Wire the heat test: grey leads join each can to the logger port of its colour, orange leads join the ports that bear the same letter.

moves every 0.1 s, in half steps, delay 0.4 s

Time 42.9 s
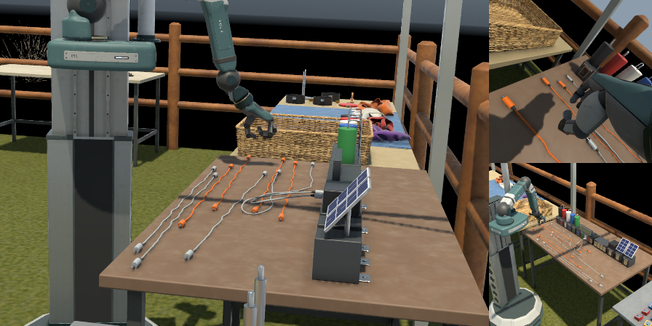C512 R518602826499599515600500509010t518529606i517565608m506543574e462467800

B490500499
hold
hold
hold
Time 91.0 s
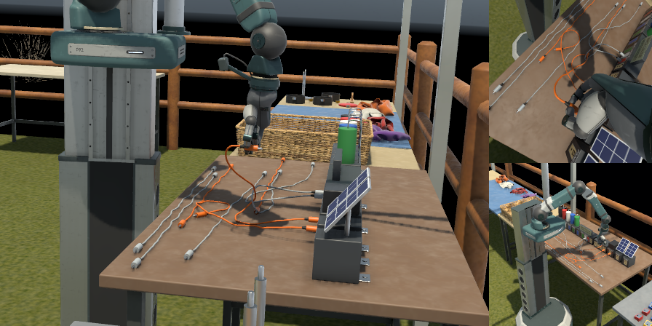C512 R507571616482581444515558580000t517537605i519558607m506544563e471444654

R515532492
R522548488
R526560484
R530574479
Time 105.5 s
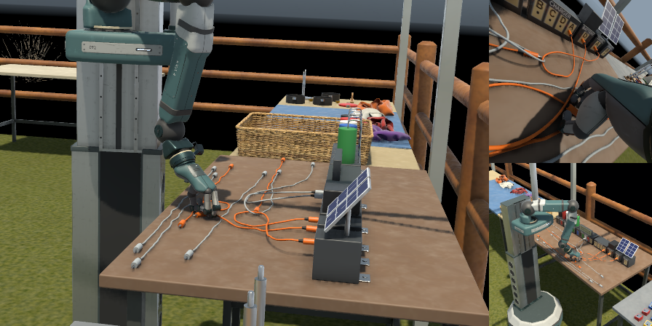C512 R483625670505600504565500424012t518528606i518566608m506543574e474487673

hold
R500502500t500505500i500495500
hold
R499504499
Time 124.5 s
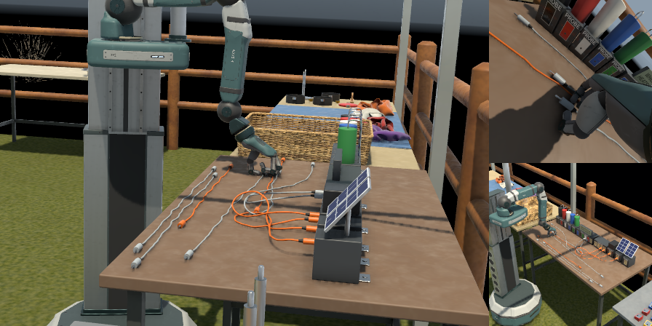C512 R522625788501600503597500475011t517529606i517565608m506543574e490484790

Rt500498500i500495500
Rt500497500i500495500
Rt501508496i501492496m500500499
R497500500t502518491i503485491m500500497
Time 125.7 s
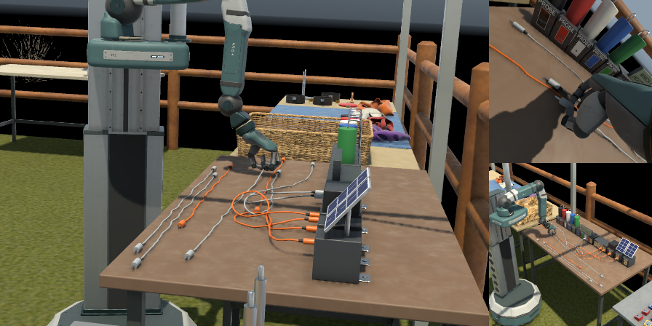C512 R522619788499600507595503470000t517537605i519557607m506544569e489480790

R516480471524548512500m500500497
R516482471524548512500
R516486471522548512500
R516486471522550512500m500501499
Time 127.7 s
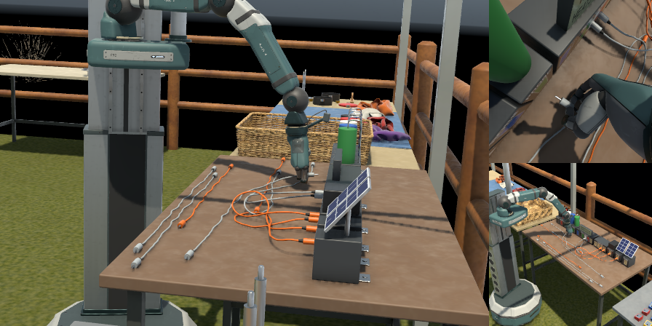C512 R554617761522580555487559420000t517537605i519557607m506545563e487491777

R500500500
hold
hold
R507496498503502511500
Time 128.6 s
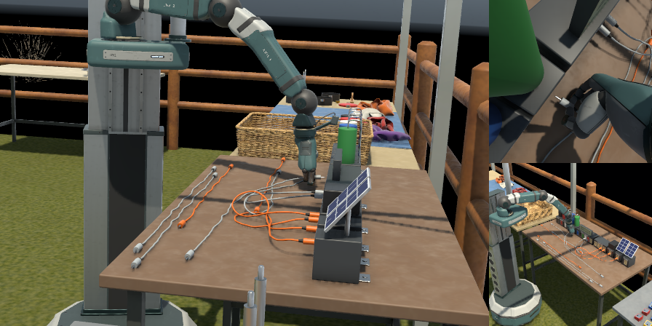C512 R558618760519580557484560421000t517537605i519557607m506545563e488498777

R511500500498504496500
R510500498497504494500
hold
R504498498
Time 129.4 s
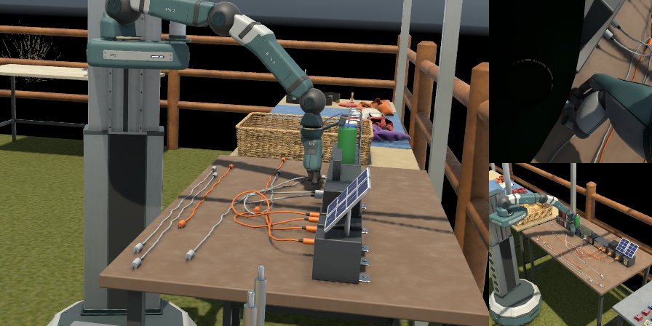C512 R561618759519580557480560422000t517537605i519557607m506545563e488505778

R511496500498504496500
R511496500498504496500
R513496498498504493500
R515496498498504493500
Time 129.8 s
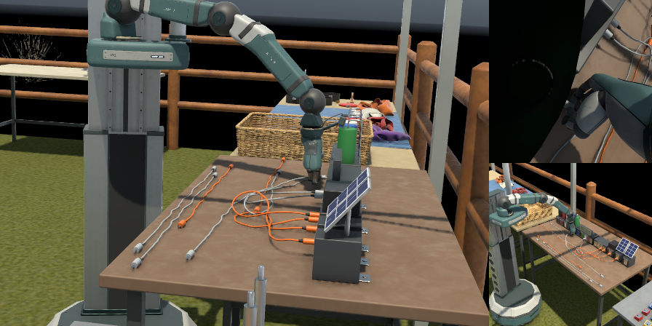C512 R561618759519580557480560422000t517537605i519557607m506545563e488504778

R518496498498504493500
R521494498498504493500
R520494499498502493500
hold
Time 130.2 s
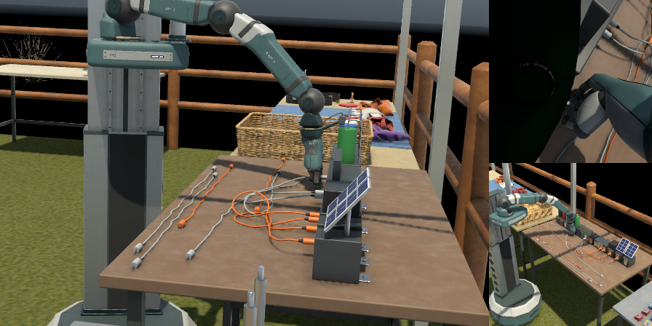C512 R563618759524580555480560422000t516537605i518558607m506545563e488503778

hold
R507498498500500500500t504516491i504482489
R499500499t502506497i502492497
R499500499500500500500t500499500i500501500
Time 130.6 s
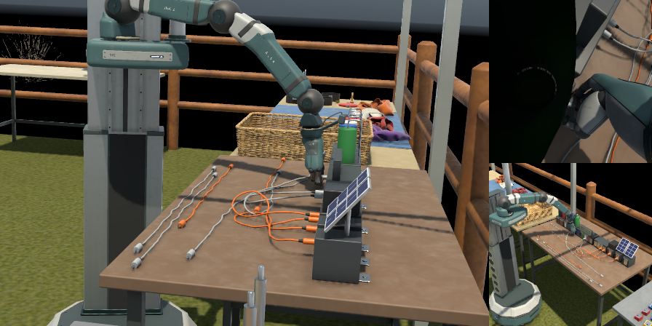C512 R564617759529579554479560423000t515538604i518558607m506545563e488503778

R497496497t500497500i500502500
R490484490500502500500t500496499i499504499
R477470484500504500500t501493502i499506499m500499505
R463454482500506500500t501495502m500499506
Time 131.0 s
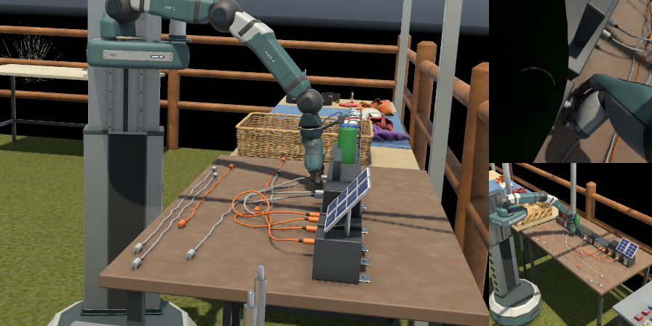C512 R564617759529579553479560423000t516537605i519558608m506545563e488502778

R451446488500502500500t501497501i499502500m500500506
R446448520496486496500m500500506
R445456559491466492500t501500500m500500505
R463474586490452490500
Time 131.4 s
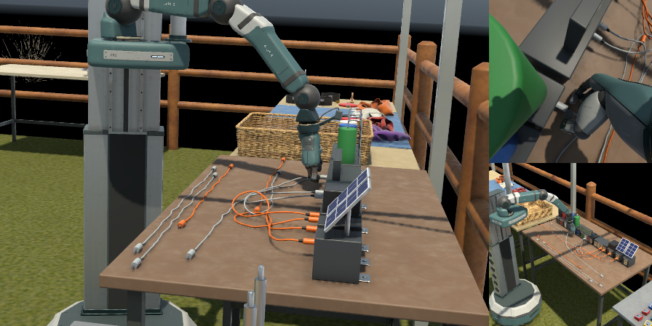C512 R561613757530579553477560423009t516530606i518564607m506544566e488496777

R481492597488448489500m500500502
R491502598487446488500
R493504595487446488500
R493502592487446488500
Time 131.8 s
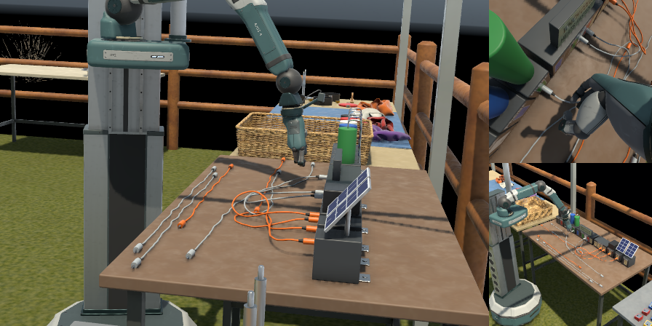C512 R549603764526580554493557418011t517529606i517565607m506543573e485476778

R493500589484446488500
R493500589485446486500
R493502589484448485500
R493502589484448485500
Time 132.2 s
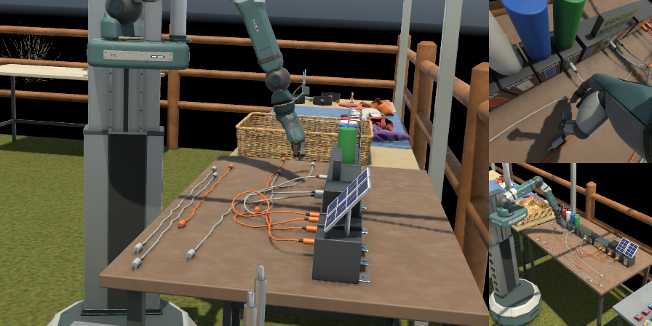C512 R546603784511584553532548418011t517529606i517565607m506543574e486469788

R493500589483448486500
R492500591483448486500
R492502594482448484500
R489504597482448484500
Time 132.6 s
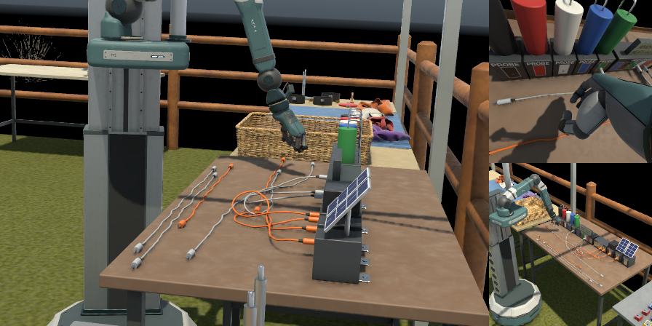C512 R544603802500590545567533434011t517529606i517565607m506543574e487467798

R489506599482450484500
R488518595484452485500
R490532587485458486500
R494536560490470488500
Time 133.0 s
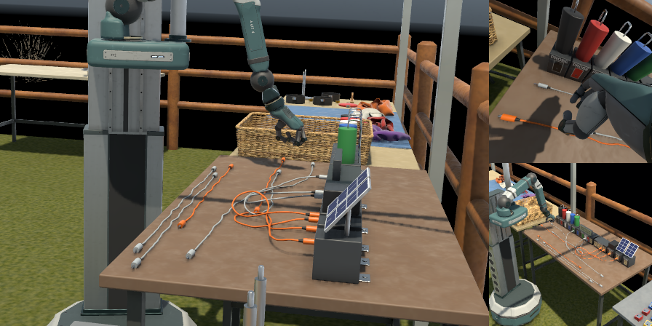C512 R542604821496595531591516463011t517529606i517565607m506543574e487467810

R495536531494482492500
R498534514498492496500
R497532509499496499500
R499528504
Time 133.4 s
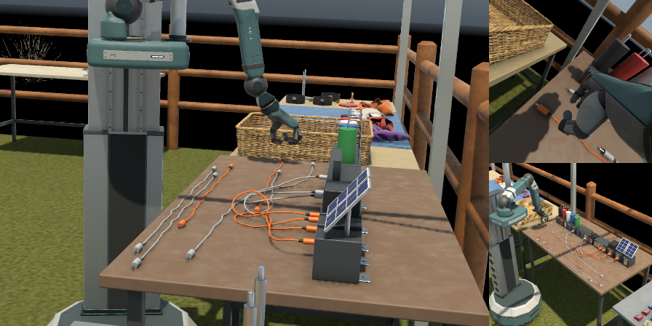C512 R540609839498598518600503495011t517529606i517565607m506543574e488471822

R500524500
R499518499
R499510499
R500504500
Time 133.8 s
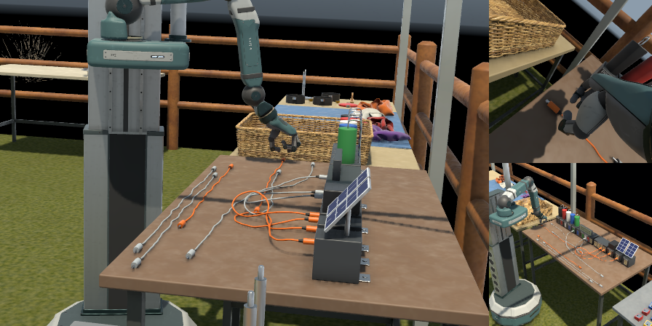C512 R540616842500599515600500501011t517529606i517565607m506543574e489479825

hold
hold
R500506506501500499500
R501512514
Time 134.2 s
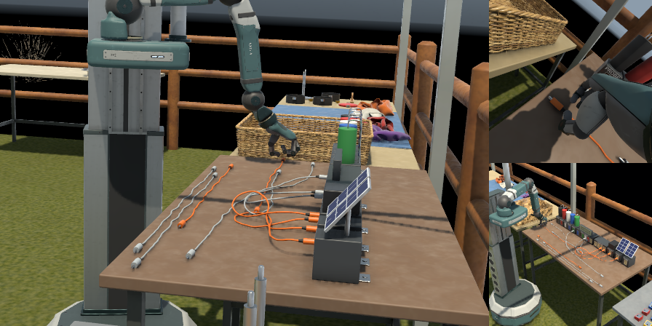C512 R540620842500599515600500501011t517529606i517565607m506543574e490483826

R502516515
R501518514500498500500
R499518510
R500514506
R499508501500500500500
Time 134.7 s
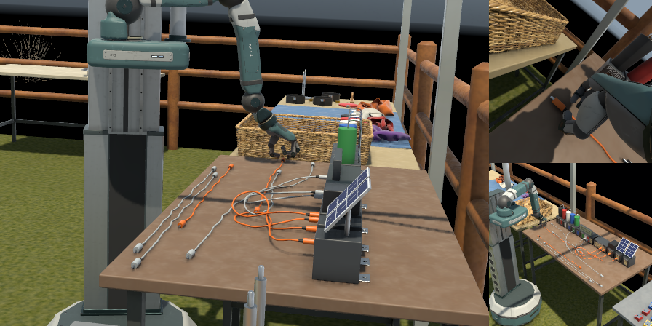C512 R540621843500599516600500501011t517529606i517565607m506543574e490484826

hold
hold
R500502500t500505500i500495500
hold
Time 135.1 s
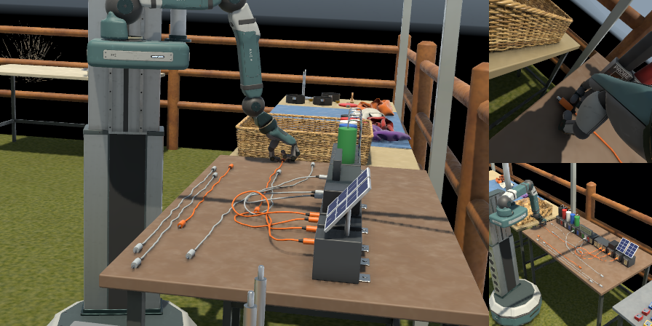C512 R540625846500599516600500502011t517529606i517565607m506543574e491488828

Ri500495500
R500504500i500495500
hold
Rt501501499i501497498
Rt501510494i502489493m500500497
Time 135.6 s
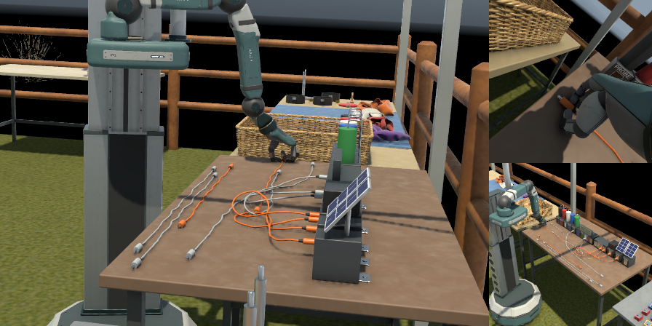C512 R540625846500599516600500502005t517532606i518562608m506543574e491488828

Rt503519489i504483488
R500496500t503520488i504482488m500500497
R500488500t503521488i504481488m500500497
R500472500t502517491i503483491m500500497
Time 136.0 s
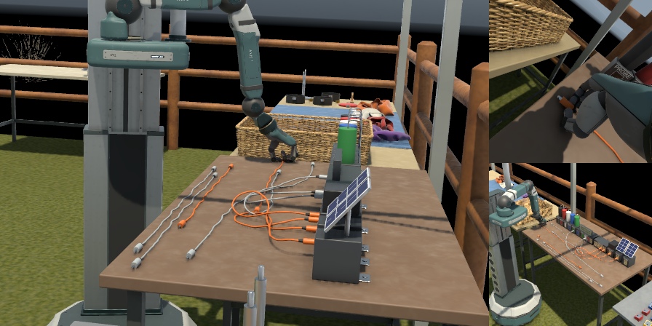C512 R540625846500599516600500502003t518533606i518558607m507543574e491489828

R497458494500502500500t502513494i503486493m500500497
R495446476503508503500t501509496i501490495m500500497
R494442454506518505500t501508496i502491495m500500497
R492446424510532510500m500500497
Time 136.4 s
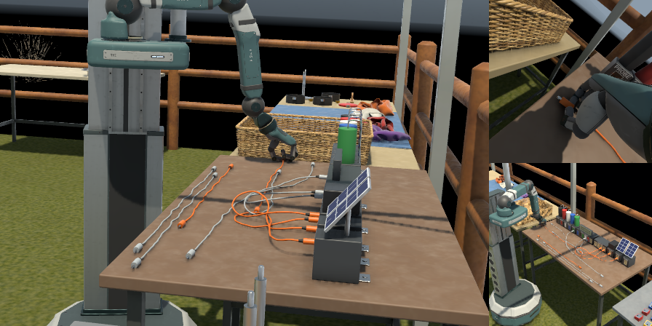C512 R540624846500599516600500502000t518536604i519557606m507543570e490488828

R488454399515544511500m500500497
R485460387516550512500t502510495i502490494m500501498
R485464387517552514500t502513493i501487492
R485468390519554512500t503515492i501485491m500501499
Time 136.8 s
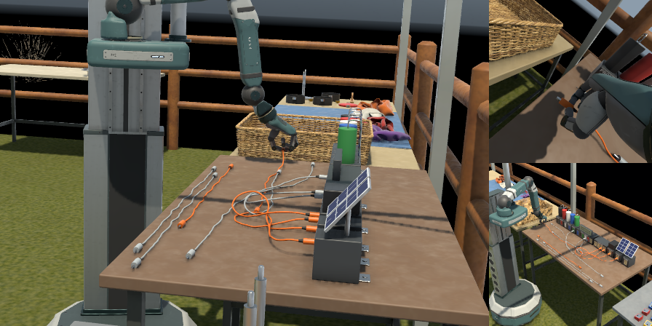C512 R539614841499598518600501496000t517535605i519557607m507544566e489477824

R485470393519554512500t504517490i500484489
R485470393517554511500t505519488i502482487
R484470394517552511500t504521487i504481486
R484470397517554508500
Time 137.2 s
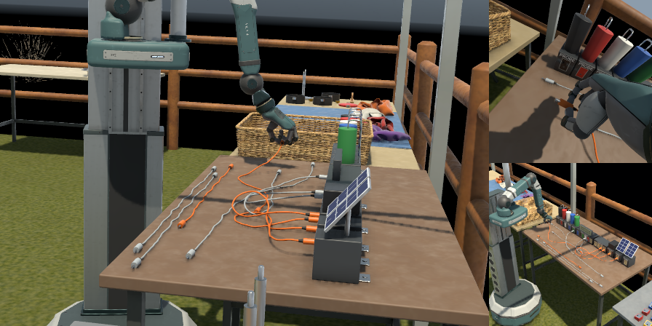C512 R537604819500595531591513462000t517535605i523556607m507544563e487466810

R484470397517554508500
R482470396517554508500i504480486
R482468393517554508500
R482468390516554507500
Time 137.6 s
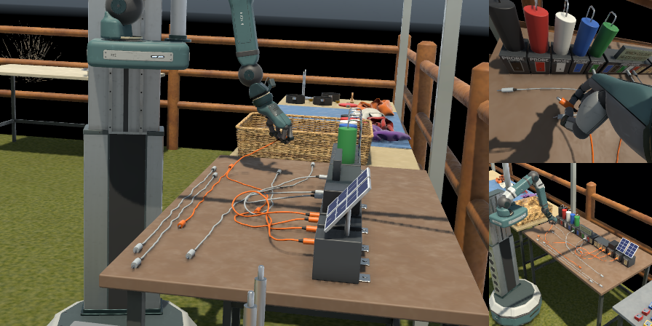C512 R534597797507590543567527431000t518536605i519556607m507545563e483459796

R482466387514554505500
R480466386514552505500
R479466390512546505500
R483476416509534503500
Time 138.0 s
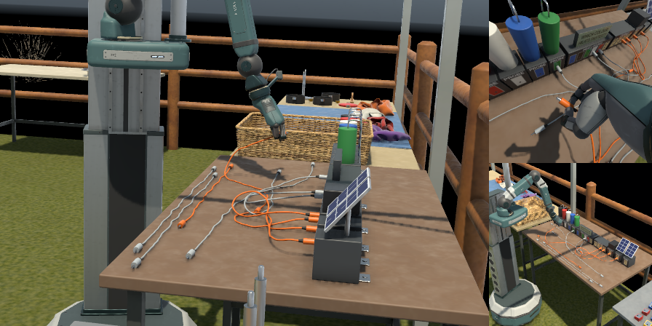C512 R531590775521585549532541415000t518536605i519556607m507545563e477453784

R490484444504520501500t503519488i504482487
R495492473501510501500t503517490i503483488
R498496490t503513493i503487491m500501499
Rt502509496i501490494m500501498
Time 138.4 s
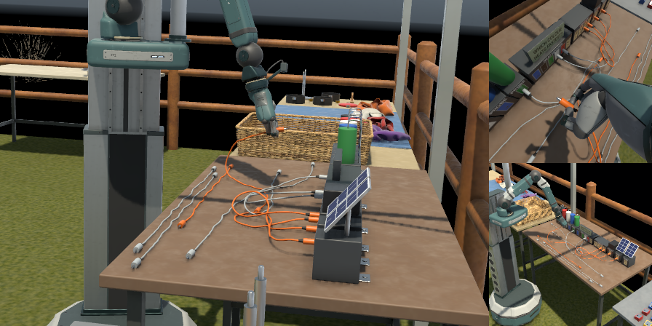C512 R528583752537581546497551414000t518536605i519556607m507545563e469450774

Ri502491495m500500499
Ri502491495
hold
hold
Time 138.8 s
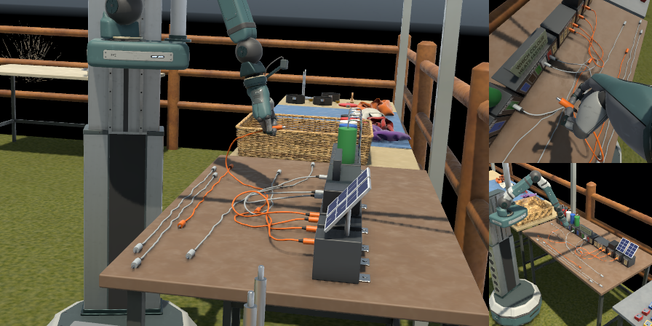C512 R527581744541580544487553416000t518536605i519556607m507545562e467449771

B506500500
B519500500
B535500500
B547500500
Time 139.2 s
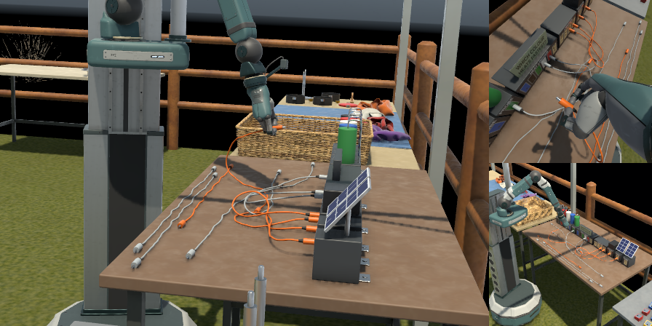C512 R527581744541580544488552416001t518535606i519557608m507545561e467449771

B554500500
B555500500
B551500500
B543500500
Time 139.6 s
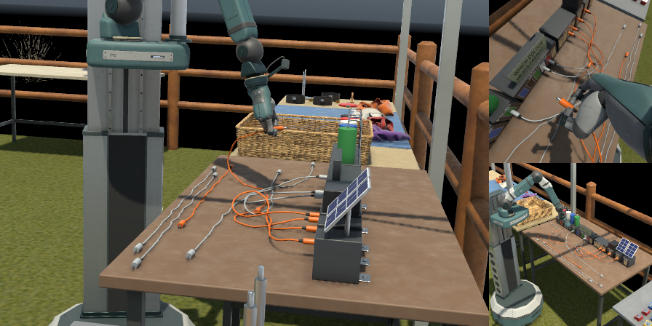C512 R528580737541580544488552415001t518535606i519556607m507545561e468449763

B531500500
B515500500
hold
hold
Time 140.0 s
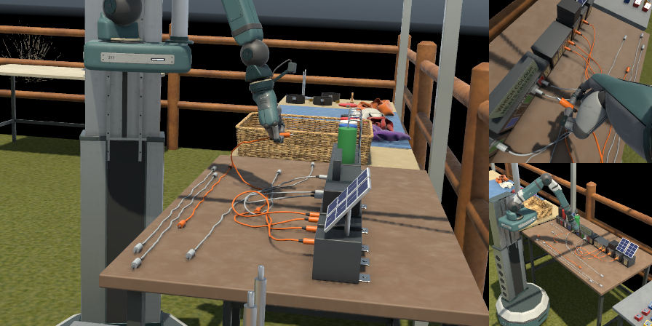C512 R531581713541580544488552416001t518535606i519556607m507545561e471449740

hold
hold
hold
hold
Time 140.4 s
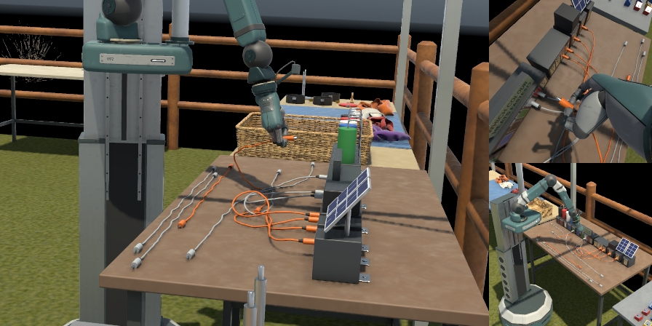C512 R533581705541580544488552416001t518535606i519556607m507545561e473449732

hold
hold
R503516494
R505534491500502500500
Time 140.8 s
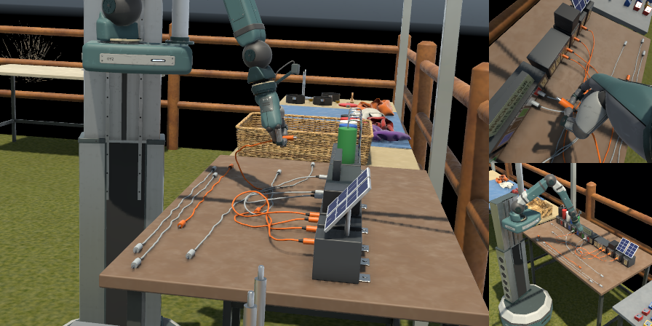C512 R532581705541580544488552416001t518535606i519556607m507545561e472449732

R508552486
R511564480499502499500
R512580476498504496500t502511495i502490494m500500501
R515592473
